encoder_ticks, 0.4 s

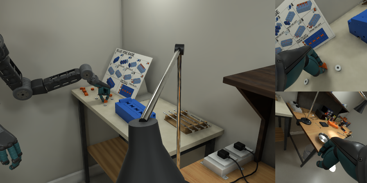R joints 48 38 -64 122 25 -91 71, 487 -89 126, 1 3 -100, 100 -6 1, 18, tips 15 31 124, 24 63 126, 6 63 126, -10 41 66. L joints -8 26 43 96 10 -73 27, 355 708 16, 0 0 -100, -46 -89 0, 0, tips 14 -37 124, 16 -57 125, 6 -44 67, -10 -41 59. Torso joints 429. Base. Camera 1098 -532 595, -36 87 -34, 92 39 0
2590,2477,1323,3434,2333,1008,2860,18,15,31,124,24,63,126,6,63,126,-10,41,66,1952,2345,2534,3139,2156,1220,2354,0,14,-37,124,16,-57,125,6,-44,67,-10,-41,59,429,0,0,2048

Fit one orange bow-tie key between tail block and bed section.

2590,2477,1323,3433,2333,1008,2860,17,15,31,125,23,63,126,6,63,126,-10,40,66,1952,2346,2535,3141,2157,1217,2353,0,17,-58,116,20,-36,115,6,-44,64,-10,-41,57,429,0,0,2048
